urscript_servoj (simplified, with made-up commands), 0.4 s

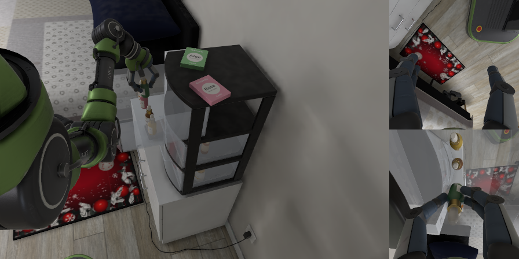R joints -30 38 76 -46 -95 -118, 668 3 1150, 10 -10 -99, -71 69 -14, 23, tips 0 -19 145, 12 20 146, -12 22 146. L joints 0 -1 76 0 -115 0, 364 222 804, 0 0 -100, -100 0 0, 126, tips 0 75 145, 12 -74 147, -12 -74 147. Torso joints 786. Camera 26 -452 1779, 63 23 -74, 44 -89 9
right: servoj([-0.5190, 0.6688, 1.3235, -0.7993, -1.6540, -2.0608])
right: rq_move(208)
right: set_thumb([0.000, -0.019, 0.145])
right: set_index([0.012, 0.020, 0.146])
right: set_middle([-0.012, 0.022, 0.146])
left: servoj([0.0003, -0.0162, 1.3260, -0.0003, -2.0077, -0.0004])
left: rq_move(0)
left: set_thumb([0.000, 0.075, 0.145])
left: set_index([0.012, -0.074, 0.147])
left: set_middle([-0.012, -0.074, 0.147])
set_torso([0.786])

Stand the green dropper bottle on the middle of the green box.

right: servoj([-0.4848, 0.8049, 1.4260, -0.7412, -1.7242, -2.3461])
right: rq_move(238)
right: set_thumb([0.000, -0.008, 0.141])
right: set_index([0.012, 0.011, 0.143])
right: set_middle([-0.012, 0.012, 0.143])
